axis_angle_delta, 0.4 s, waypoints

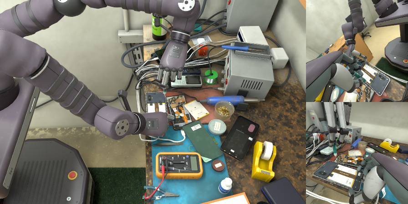R 637 15 796, 5 50 -87, 100 0 6, 37, tips 13 6 134, 15 81 134, 7 35 80, -9 32 70, -22 32 62. L 675 111 893, -6 -6 -100, 38 92 -8, 3, tips 15 -33 139, 24 -49 140, 7 -53 141, -9 -29 61, -22 -33 54. Camera 605 -506 1549, 3 63 -78, 100 -4 1

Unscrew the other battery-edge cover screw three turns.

right position: 0.0 -0.1 0.0; rotation: 0.27 0.94 -0.20 0.1; gripper: 3.6; thumb: 0.0 0.1 0.1; index: 0.0 0.0 0.0; middle: 0.0 0.0 0.0; ring: 0.0 0.0 -0.1; little: 0.0 0.0 0.0
left position: -0.1 0.0 -0.4; rotation: 0.00 0.11 -0.99 8.5; gripper: 0.0; thumb: 0.1 -0.8 -0.2; index: -0.1 0.3 -0.1; middle: -0.1 0.6 -0.3; ring: 0.0 0.0 0.0; little: 0.0 0.0 0.0
